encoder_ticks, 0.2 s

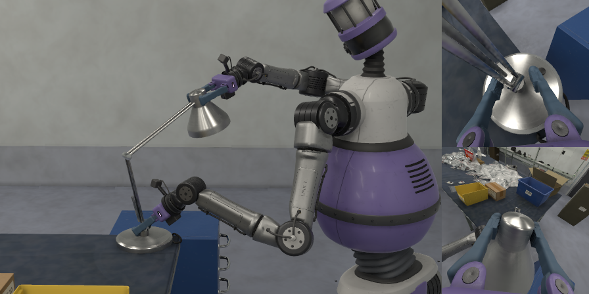R joints 94 -23 -75 67 -106 34 17, 386 395 1172, 13 93 -34, 99 -15 -4, 52. L joints -11 21 34 111 -156 60 2, 432 578 800, 70 31 -64, 41 -91 0, 50. Torso joints 204. Camera -881 1511 1468, 70 -67 -26, -69 -72 0
3122,1783,1190,2812,845,2438,2244,52,1918,2284,2429,3307,268,2736,2073,50,204

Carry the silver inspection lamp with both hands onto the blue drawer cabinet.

3123,1782,1191,2810,843,2441,2255,42,1918,2283,2429,3307,268,2735,2072,10,204
